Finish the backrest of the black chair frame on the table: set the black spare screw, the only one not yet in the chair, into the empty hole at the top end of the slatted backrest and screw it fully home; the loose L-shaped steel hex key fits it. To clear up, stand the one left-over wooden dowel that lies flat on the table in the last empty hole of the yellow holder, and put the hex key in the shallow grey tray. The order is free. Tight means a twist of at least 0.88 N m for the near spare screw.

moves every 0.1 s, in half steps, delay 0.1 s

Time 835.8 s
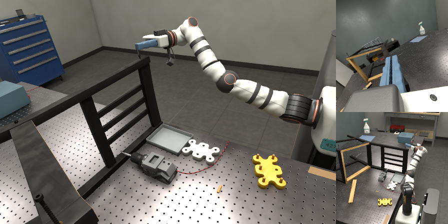C534 R465561451424490436435516575003e549597441

R505504497500502500500
hold
R503502495
hold
hold
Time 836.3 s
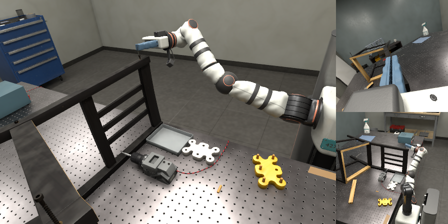C534 R466562451423490437436516575003e547600440

R502502499500502500500
R505504497502504500500
R505504497502506500500
R505502497
R504502499502504499500
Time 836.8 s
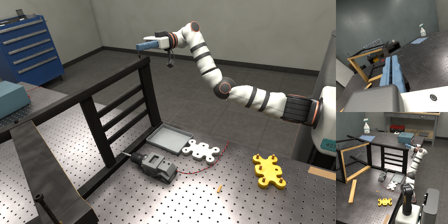C534 R466562451421490440439515578003e545606442

R504502499503504497500
R503504497506504493500
R503502497506504493500
hold
hold
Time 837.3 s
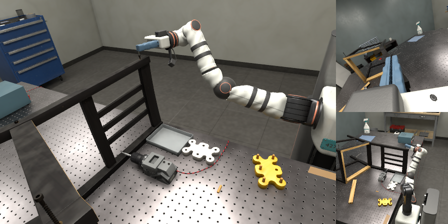C534 R466562451419496442442515580003e545605440

R505500497500500498500
hold
hold
R503502497505502495500
R501504496509504490500
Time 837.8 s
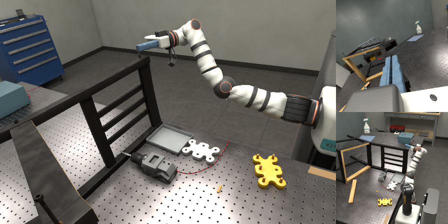C534 R466563451418497442443515581003e545605439

R499506494509506488500
R499506496509508488500
R499506496507516487500
R499506498507528487500
R499506498507540489500
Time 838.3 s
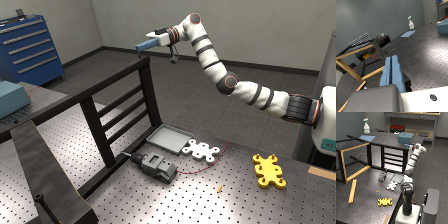C534 R465563450411511455457514589003e545600433

R499506498508548492500
R501506496508552494500
R499506498508562492500
R498506500509576490500
R498508500509584488500
